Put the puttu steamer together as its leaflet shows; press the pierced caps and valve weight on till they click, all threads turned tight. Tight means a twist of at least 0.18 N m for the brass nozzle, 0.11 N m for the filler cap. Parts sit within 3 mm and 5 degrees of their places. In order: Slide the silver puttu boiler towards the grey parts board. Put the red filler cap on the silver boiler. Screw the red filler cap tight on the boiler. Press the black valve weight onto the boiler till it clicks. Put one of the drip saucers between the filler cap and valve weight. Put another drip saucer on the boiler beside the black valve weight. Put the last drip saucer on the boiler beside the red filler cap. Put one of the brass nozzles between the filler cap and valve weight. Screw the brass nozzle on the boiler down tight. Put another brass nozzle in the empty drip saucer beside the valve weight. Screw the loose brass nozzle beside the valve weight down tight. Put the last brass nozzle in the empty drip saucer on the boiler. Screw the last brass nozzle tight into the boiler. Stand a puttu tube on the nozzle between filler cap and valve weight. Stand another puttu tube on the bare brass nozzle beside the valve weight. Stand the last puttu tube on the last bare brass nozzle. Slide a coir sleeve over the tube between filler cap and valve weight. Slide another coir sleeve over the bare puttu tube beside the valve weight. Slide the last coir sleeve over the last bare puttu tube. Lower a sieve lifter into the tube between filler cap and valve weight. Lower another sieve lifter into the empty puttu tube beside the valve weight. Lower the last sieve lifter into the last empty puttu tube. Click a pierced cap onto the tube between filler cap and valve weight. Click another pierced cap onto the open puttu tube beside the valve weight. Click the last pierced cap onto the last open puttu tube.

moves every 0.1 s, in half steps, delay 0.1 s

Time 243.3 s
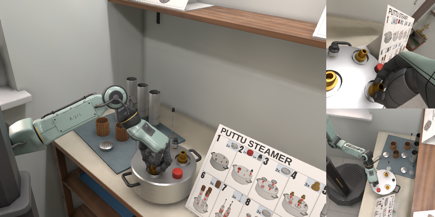C530 R498655429500600500591500459015t518539648i531573649m508575649r486551568e393615399

R502498504499578502500t506523492i498489496m500493497r500501500
R502498504499564502500
R503498502499530502500
hold
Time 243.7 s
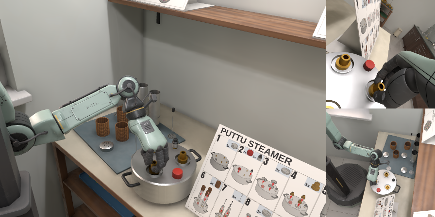C530 R498655430500600500558500419014t518540648i531573649m508572648r486552568e404612407

hold
Rt504512497i499494499m500496499
R503498502t499500500i500499500m499500500
Rt500499500i500501500m500501500
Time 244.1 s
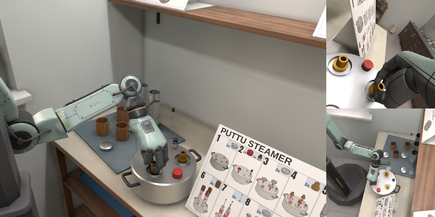C530 R498655430500600500556500417014t518540648i531573649m508573648r486552568e406612408

R502498501500494500500
R502498501500466500500t501500500i500501500m501501500
R500500500500434500500t501500500i500502500
R497500498500424500500t500499500m500501500
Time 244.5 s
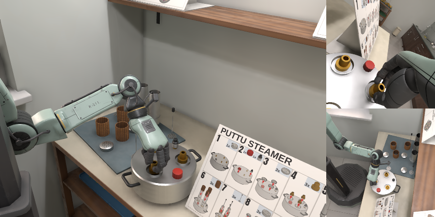C530 R499654430500600499565500424018t517537648i531574650m508575649r486552568e403613407

R498500496501430498500t500500499m500501499
R499500497503434499500t500500499
R500500500502436501500
R500500500500438500500m500499500
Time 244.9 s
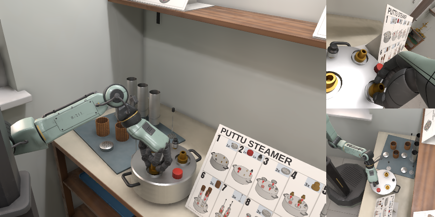C530 R498654430499600500595500469020t517537648i531576650m508576648r486552568e393615399

R499502497501440498500
R499500497503442499500
R499500497502442501500
R501500498500442500500
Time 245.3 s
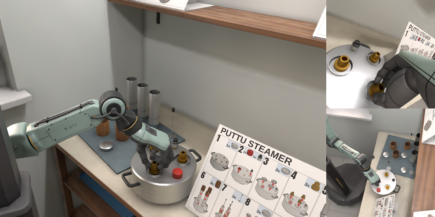C530 R498654430500600499599501515020t518536648i531576650m508575648r486552568e389615396

R501502498501442498500
R501500498502442501500
R501500498501438503500
R501500498502436501500
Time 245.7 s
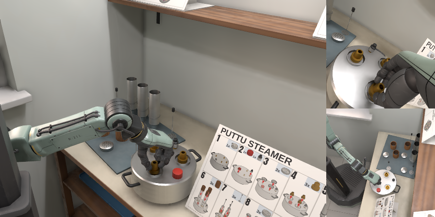C530 R498654429500600499582500557020t518536648i531576650m508575648r486552568e393615396

R501500498502432501500r500500501
R503500499499426502500
R503500499499424502500
R502500501501418503500t500499501r500499502
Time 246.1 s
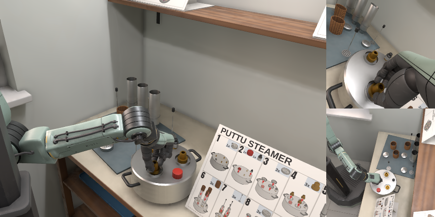C530 R499654429501600500542500591020t518536648i531576650m508575648r486552568e406613395

R500500500501410503500
R501498498499428502500
R500498500498468503500t501500500i500501500m500501501r500498504
hold
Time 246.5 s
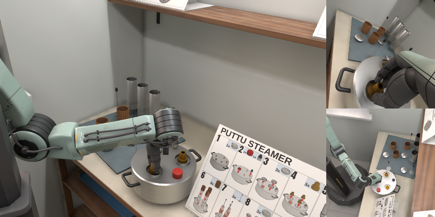C530 R499654429501600500483500598021t517535648i531576650m508575648r486551570e424607396

Rm500501501r500499503
R498500499500500500500m500501500r500500503
Rt501499500m500501500r500499504
Ri500501500r500499505
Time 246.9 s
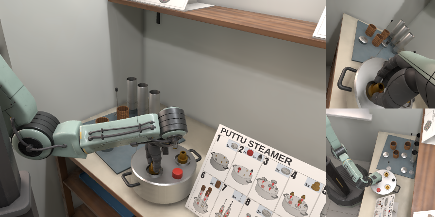C530 R499654429500600500480500598022t518536648i531577650m508576649r486549574e425606396

Rt501503501i499498501m500497501r500499504
R500498500500498500500t501504500i499496500
Rt500505500i500495500m500496500r500500501
R500500500t500505500i500498500m500495500
